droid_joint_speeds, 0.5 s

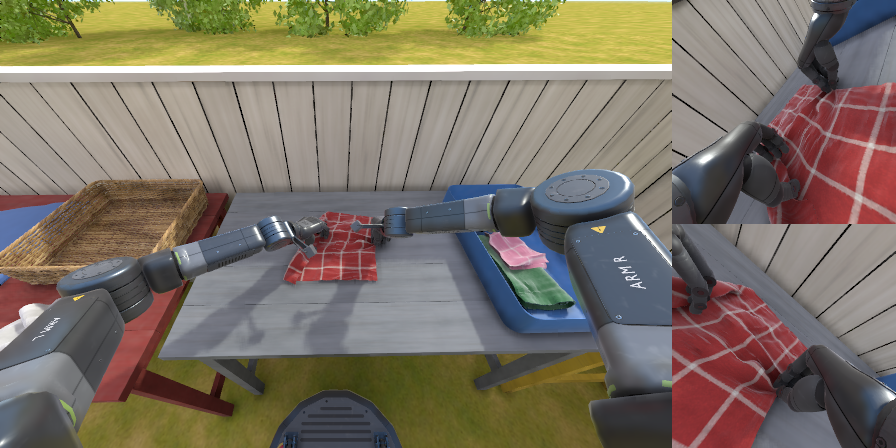R joints 95 24 -128 83 50 -40 86, 587 -136 796, -1 0 -100, 100 4 -1, 0, tips 14 46 123, 22 52 126, 4 47 124, -13 47 121, -28 49 109. L joints 64 32 -84 83 43 -30 31, 584 56 802, 19 -15 -97, -78 58 -25, 41, tips 16 -19 124, 21 -75 125, 4 -75 126, -13 -76 121, -28 -77 109. Torso joints 291. Base. Head 0 43. Camera 95 0 1383, 70 0 -71, 0 -100 0

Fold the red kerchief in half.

[0.00, 0.00, 0.00, 0.00, 0.00, 0.00, 0.00, 1.00, 0.000, 0.000, 0.000, 0.000, 0.000, 0.000, 0.000, 0.000, 0.000, 0.000, 0.000, 0.000, 0.000, 0.000, 0.000, -0.03, 0.03, 0.06, 0.03, -0.10, -0.09, 0.11, 0.52, -0.002, 0.002, 0.000, 0.000, 0.000, 0.000, 0.000, 0.000, 0.000, 0.000, 0.000, 0.000, 0.000, 0.000, 0.000, 0.000, 0.000, 0.000, 0.000, 0.00, 0.00]
